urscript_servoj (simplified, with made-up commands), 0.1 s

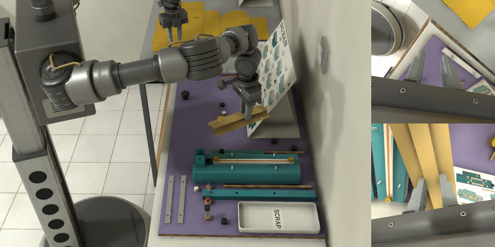R joints 104 21 -117 77 -72 18 -42, 612 -230 991, 0 0 -100, -13 99 0, 23. L joints -60 143 40 107 -54 14 71, 512 337 985, 0 0 -100, 99 11 0, 28. Torso joints 770. Base. Camera 160 -1330 1973, 16 74 -65, 96 -26 -6
right: servoj([1.8225, 0.3637, -2.0383, 1.3407, -1.2574, 0.3169, -0.7322])
right: rq_move(202)
left: servoj([-1.0502, 2.4992, 0.7019, 1.8642, -0.9492, 0.2459, 1.2319])
left: rq_move(189)
set_torso([0.770])
set_base([0.000, 0.000, 0.0000])

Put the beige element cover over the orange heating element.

right: servoj([1.8233, 0.3619, -2.0378, 1.3419, -1.2587, 0.3165, -0.7299])
right: rq_move(212)
left: servoj([-1.0496, 2.4966, 0.7012, 1.8659, -0.9486, 0.2442, 1.2308])
set_base([0.000, 0.000, -0.0971])
